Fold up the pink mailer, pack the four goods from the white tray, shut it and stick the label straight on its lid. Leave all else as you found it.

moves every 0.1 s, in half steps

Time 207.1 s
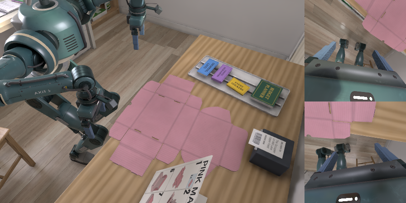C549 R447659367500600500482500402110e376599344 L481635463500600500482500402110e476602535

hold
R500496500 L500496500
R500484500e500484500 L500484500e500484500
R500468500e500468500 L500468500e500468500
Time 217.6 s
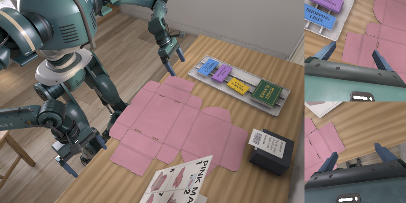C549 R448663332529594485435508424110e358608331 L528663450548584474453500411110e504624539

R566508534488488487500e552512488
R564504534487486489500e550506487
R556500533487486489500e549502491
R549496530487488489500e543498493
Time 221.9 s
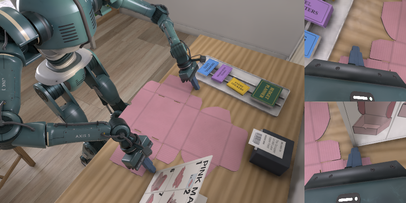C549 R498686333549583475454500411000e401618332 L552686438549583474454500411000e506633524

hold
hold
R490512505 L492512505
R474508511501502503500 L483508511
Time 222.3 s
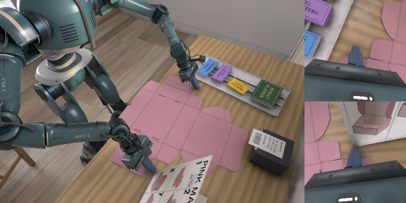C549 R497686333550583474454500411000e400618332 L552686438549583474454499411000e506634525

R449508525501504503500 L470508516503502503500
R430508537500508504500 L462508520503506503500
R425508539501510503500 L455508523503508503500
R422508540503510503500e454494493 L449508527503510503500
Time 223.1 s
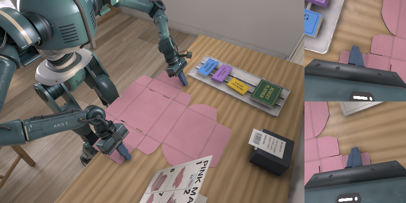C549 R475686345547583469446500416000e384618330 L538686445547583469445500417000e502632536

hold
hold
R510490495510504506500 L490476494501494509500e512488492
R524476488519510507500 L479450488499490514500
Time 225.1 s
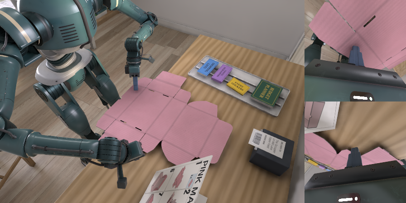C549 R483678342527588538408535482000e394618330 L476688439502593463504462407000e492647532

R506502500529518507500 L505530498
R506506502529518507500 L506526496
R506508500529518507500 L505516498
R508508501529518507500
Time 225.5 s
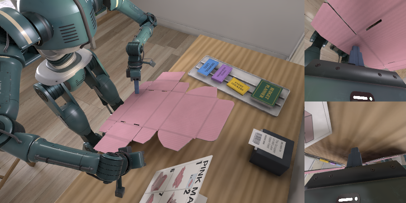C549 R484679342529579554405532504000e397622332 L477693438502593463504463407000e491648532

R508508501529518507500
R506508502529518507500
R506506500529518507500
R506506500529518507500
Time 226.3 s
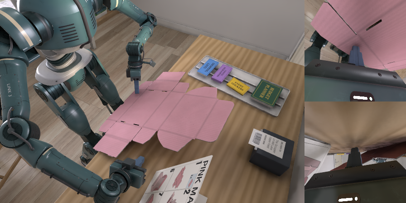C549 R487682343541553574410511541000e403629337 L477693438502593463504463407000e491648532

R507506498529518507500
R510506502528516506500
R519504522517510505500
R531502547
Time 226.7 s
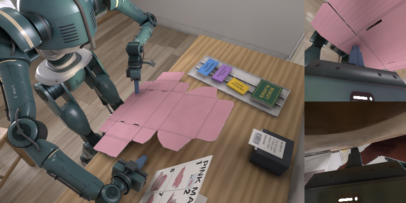C549 R491683346546542578414500551000e406633340 L477693438502593463504463407000e491648532

R535500554
R535500554
R533502552
R530502548
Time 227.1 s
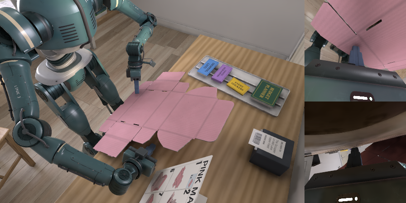C549 R498684358546542578414500551000e407635342 L477693438502593463504463407000e491648532

R527500545e511502504
R525498540e511500504 L500498500
R515498523e507500503 L497486503
L492470503
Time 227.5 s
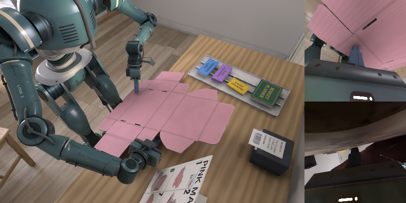C549 R503683365546543578414500551000e410636343 L476690439502593463504463407000e491648532

L495462502
L496458499500502500514
L503460486501506492512
L511466472505510483526e525502447
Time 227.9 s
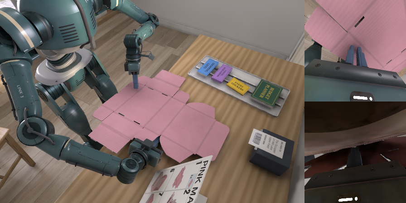C549 R503683365546542578414500551000e410636343 L477682437505593463499463407012e494647529

L514482465506514479500
L515496461508514475525
L515500461508516475500
L515500461506516474522
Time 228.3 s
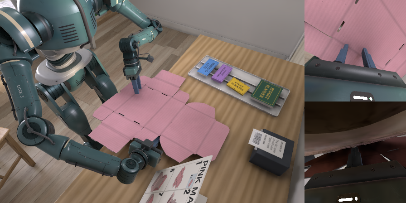C549 R503683365546542578414500551000e410636343 L480680428518593467482470406046e497649515

L517500462506514474500
L518500460506514474520
L516500459506516474500
L515500461508516475520
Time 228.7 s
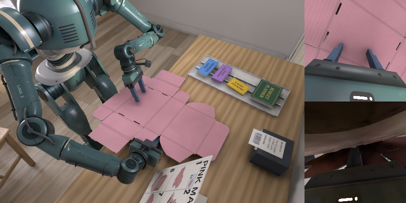C549 R503683365546542578414500551000e410636343 L484680419533589468466480408074e499649503

L516498459507516477500
L516498459506516474521
L515500461506516474500e509484456
L515500461505514476516
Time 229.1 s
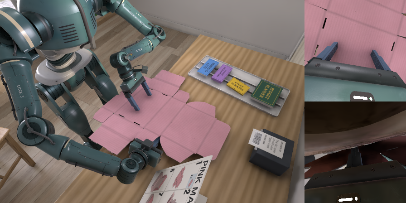C549 R503683365546542578414500551000e410636343 L487680410545583468452492413104e501646493

L514510465504512478500
L509522471505512483500
L507530483
L502530494501502498500
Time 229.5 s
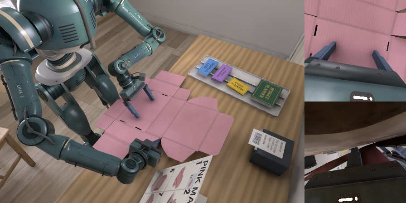C549 R502684365546543578414500551000e410636343 L489684405552578466446500416109e500645487

R502500501 L502526501
hold
hold
hold
R499480504
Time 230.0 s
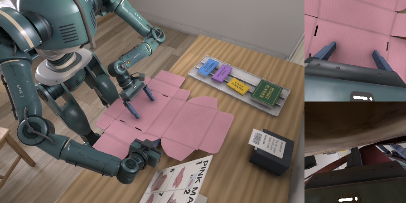C549 R502684365546543578414500551000e410636343 L489684405553578466446500416109e500646488

R493466508501496498500
R488462515497488492500
R483464517494482487500
R478468519494478483500
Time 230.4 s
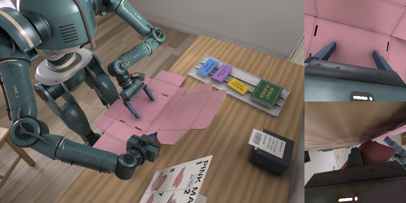C549 R500677367543543580411507545000e406634340 L489684405553578466446500416109e500646488

R475472520492478482500
R472478523492478482500
R471482525494478483500
R469490529491478484500
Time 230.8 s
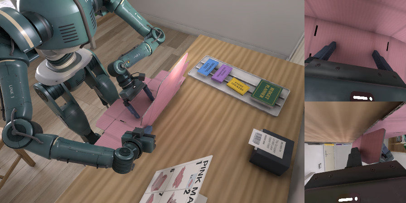C549 R494672371536543583407522529000e402633339 L489684405553578466446500416109e500646488

R471498530489480485500
R473504530488484487500
R475508531488486487500
R486510520492488488500
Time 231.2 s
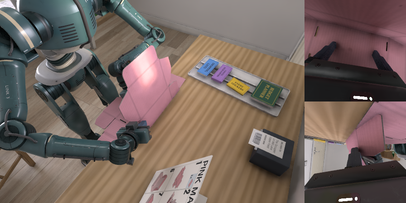C549 R489672377531548582407535515000e398632337 L489684405552578465446498416109e500646488

R500510504497490490500
R512510492504494491500e515504506
R520512482504500491500
R523520475502506490500
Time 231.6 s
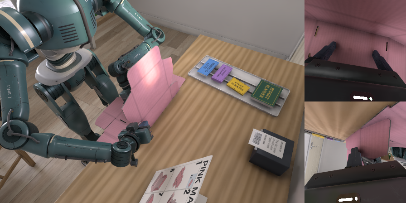C549 R491672375533544584410543513000e401633338 L489684405552578465446499416109e500646488

R522526472499508491500
R516530474497510490500
R508532473492508488500
R488528465486494486500
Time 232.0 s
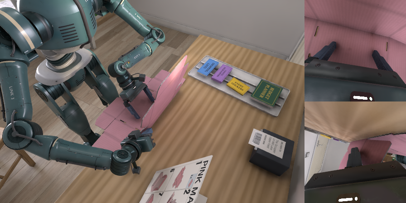C549 R495677370542543580415551517000e401636340 L489685405552578466446500416109e500646488

R468522455482480486500
R461520452480476486500
R461516457480476486500
R462506477479484488500
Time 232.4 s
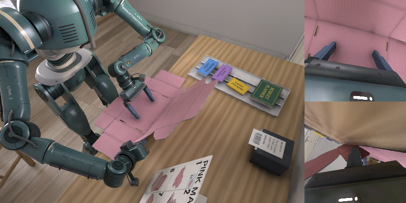C549 R487681360534550580421561495000e400634339 L489685405552578466446500416109e500646488

R463498501476492491500
R467490524471500491500e437472475
R473486537471502491500
R484484547480500486500
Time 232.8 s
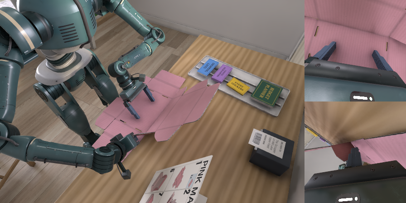C549 R480679364536563568426564480000e387629334 L489685405552578466446500416109e500646488

R494484554486496482500
R507488554488488480500
R516494553488482480500
R525500551489478479500
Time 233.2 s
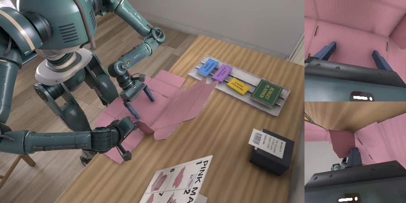C549 R481676376541565564438571467000e385629334 L489685405552578466446500416109e500646488

R529500537490480481500
R514494503499496497500
R493490467508514512500
R489492446511518517500
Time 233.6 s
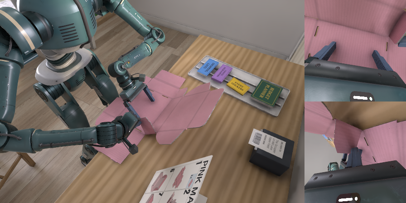C549 R483675377541564565442573464000e387630334 L489685405552578466446500416109e500646488

R493498446509514514500
R490502455503506508500
R483504466496496499500
R475506475492486488500
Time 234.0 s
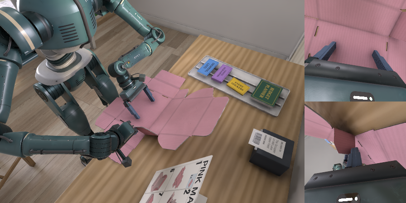C549 R480675367540565565436571469000e384628333 L489685405552578466446500416109e500646488

R470508484486480482500e472488494
R468506490485478479500
R466506489485480479500
R451508489486486482500
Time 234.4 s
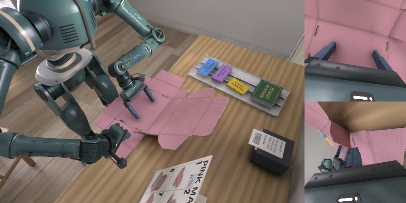C549 R473676364540566563454574452000e377626332 L489685405552578466446500416109e500646488

R434508493488494482500
R422506502494508487500
R420504507502520494500
R450502506505516498500
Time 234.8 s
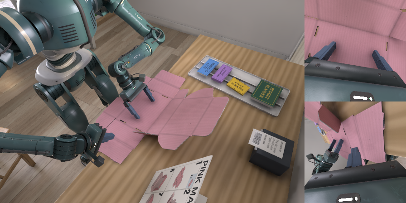C549 R456677364549565558459576450000e358617333 L489685405552578466446500416109e500646488

R484502502
R501502498500502500500
hold
hold
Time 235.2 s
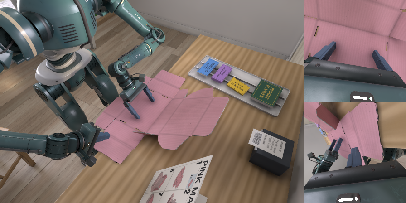C549 R454677365552564556458577452000e356615333 L489685405552578466446500416109e500646488

hold
hold
R503502499
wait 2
L496494505511512500500
L490472509519526497500
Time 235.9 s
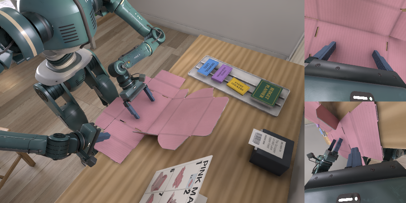C549 R454677364552564557457577452000e356615333 L489684405551579466443502418110e500645487

L485462511520532493500e524464492
L483468515520532493500
R500502500 L483480515519530495500
L481488516519530495500
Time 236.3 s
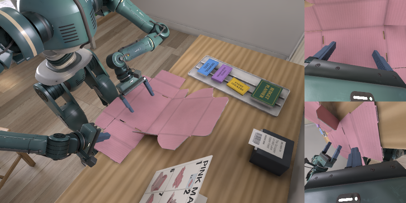C549 R454677364552564557457577452000e356615333 L485677408547581466425517436110e505639486

L479494520520530493500
L481498521520530493500
L481498521517532494500
L479500520517532494500
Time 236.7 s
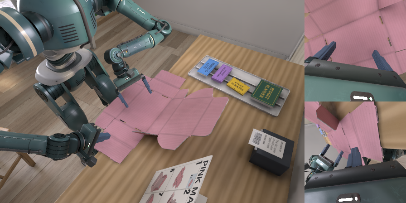C549 R454677364552564557457577452000e356615333 L481676413543584467413529459110e507635487

L479500520519530495500e511478494
L479500520519530495500
L481498521518530492500
L481498522520532493500
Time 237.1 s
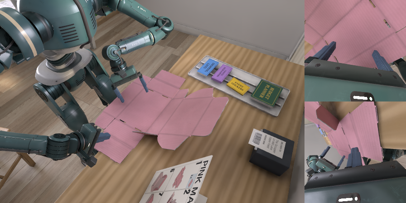C549 R454677364551564557457577452000e356615333 L476676417540586469408538486110e509631485

L479498520519530495500
L479500520519530495500
L481500521518530492500
L481500521518532492500
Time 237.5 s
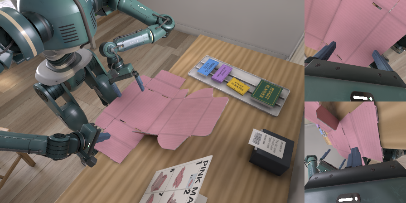C549 R454677364552564557457577452000e356615333 L472676422538588472411543514110e511627483

L481498521519532495500
L481502521519530495500
L481514521517528494500
L487528516516526493500e499492487
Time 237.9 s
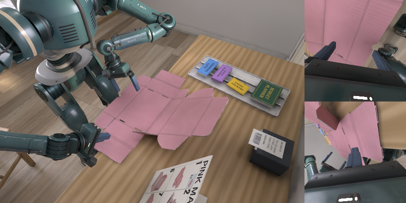C549 R454677364552564557457577452000e356615333 L468677427536590476419543541110e511625481

L508544497505516487500
L528556479494504483500
L537556471488500480500
L537550471486500480500
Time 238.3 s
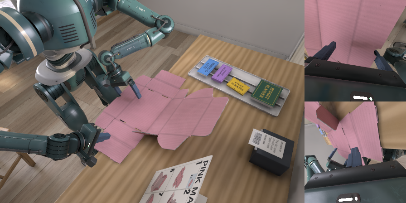C549 R454677364551564557457577452000e356615333 L472688423545585472428553545110e509627479

L522544481492500488500
L508536495497500497489
L505520498
L504510500503500503500
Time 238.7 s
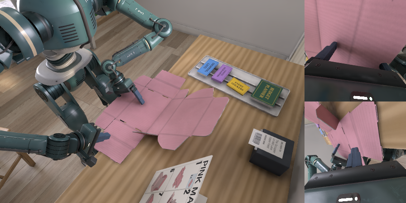C549 R454677364552564557458577452000e356615333 L476694420551579468432561542101e508630479

L499510504509500514500
L496506505515500523500
L496504505518500526500
L496502505519500529494e515478512
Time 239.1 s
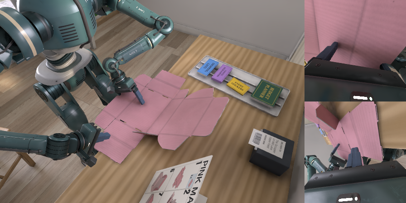C549 R454677365552564557458577452000e356615333 L475693421543586473427551545100e510627481

L499502504519500529500
L499502504520500531500
L496502505520500531500
L499502504520500531492
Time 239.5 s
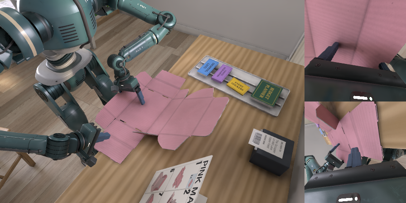C549 R454677365552564557458577452000e356615333 L475690421528594483420533550096e512623483

L501502503520500531500
L499504504520500531488
L502504501520500531500
L501504503520500531489
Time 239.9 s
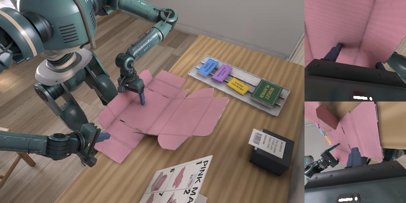C549 R454677364552564557458577452000e356615333 L476688420511599493416513553078e514620484

L502508501515500523500
R497502503 L499512502511500515490
R471506519502504501500 L504514501508500512500
R442510538502510501500 L501516503508500512491
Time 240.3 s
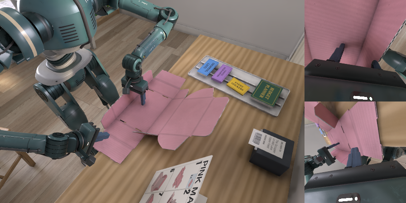C549 R451678366552564556457577453000e354613334 L478687419503600498415503553061e514619484

R431510546500512500500 L504516501506500511500
R436510542500512500500 L499516502506500511500
R463506524 L499518502507500509500
R489502506
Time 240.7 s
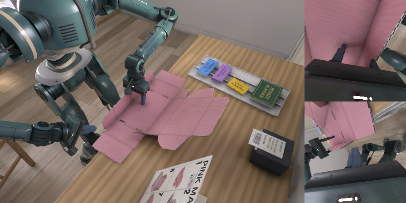C549 R439680375556564552453577456000e346603336 L479686418500600500415500553054e514619484

hold
hold
R521504517
R540504535
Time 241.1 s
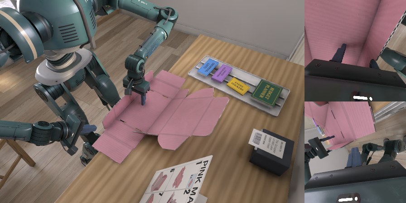C549 R440680376556564552454577456000e347605335 L479686418500600500415500553054e514619484

R549504530499496502500
R548502514497490503500
R548496497493484506500
R552490488493478508500e551538490
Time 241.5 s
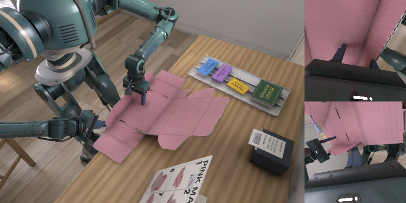C549 R450680380551567554455574450000e355616334 L479686418500600500415500553054e514619484

R556486494493474506500
R556486505492476505500
R553490518492482505500
R549494530489486506500
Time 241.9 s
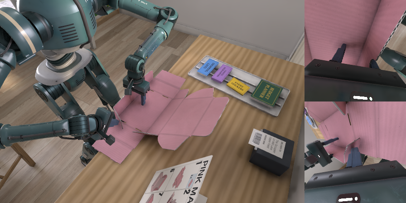C549 R462677381538572558461569439000e370625333 L479686418500600500415500553054e514619484

R540498539486490509500
R529500546483492511500
R515502549483494511500
R504504549484494509500
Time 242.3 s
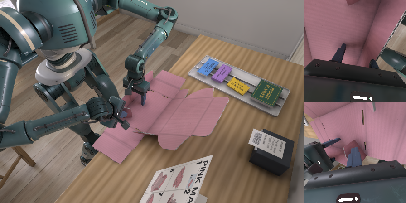C549 R468677391528582550461557428000e385629334 L479686418500600500415500553053e514619484

R496504543487496506500
R492504538490496505500
R494504521
R499502502502500501500
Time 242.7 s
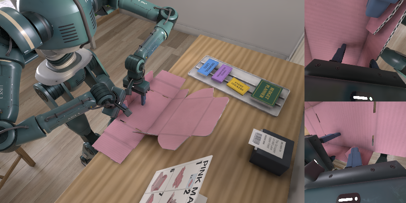C549 R467677399523587544461550423000e391631335 L479686418500600500415500553054e514619484

R505500459513504494500
R506498423523508490500
R487498413525510486500
R465500424520510486518
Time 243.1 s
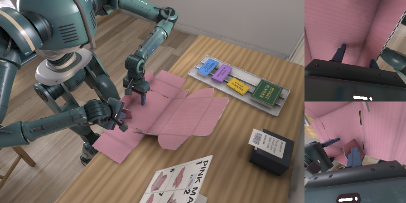C549 R466677386532578554461563432000e378628333 L479686418500600500415500553053e514619484

R463500447511506494500
R473498466502502501529
R475498475497500503500
R473498475497500503527
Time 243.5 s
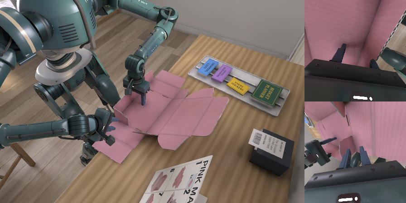C549 R459676377535575556461566436031e367622332 L479686418500600500415500553054e514619484

R473498475497500503500
R475498475497500503524
R475498475497500503500
R473498475497500503522
